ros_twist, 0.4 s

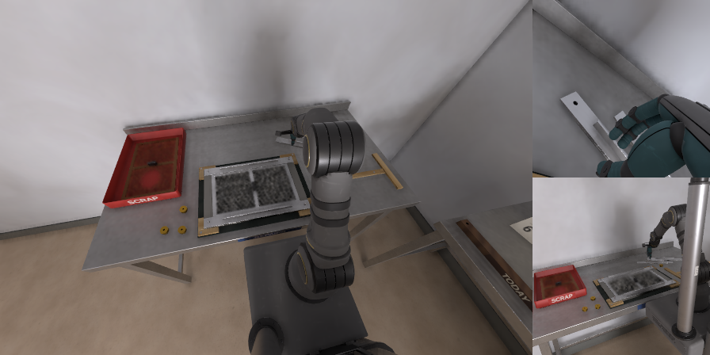R 579 -96 75, 7 0 -100, 93 -36 7, 24, tips 13 21 104, 20 57 106, 5 58 105. Base. Head -12 54. Camera 11 144 629, 57 -12 -81, -20 -98 0

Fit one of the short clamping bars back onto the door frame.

twist: {linear: {x: 0.061, y: -0.226, z: -0.026}, angular: {x: 0.02, y: 0.11, z: -0.36}}
gripper: {position: 0.024}
thumb: {thumb_x: 0.000, thumb_y: 0.000, thumb_z: 0.000}
index: {index_x: 0.000, index_y: 0.000, index_z: 0.000}
middle: {middle_x: 0.000, middle_y: 0.000, middle_z: 0.000}
cmd_vel: {linear: {x: 0.000, y: 0.000}, angular: {z: 0.000}}
head: {pan: 0.00, tilt: 0.00}
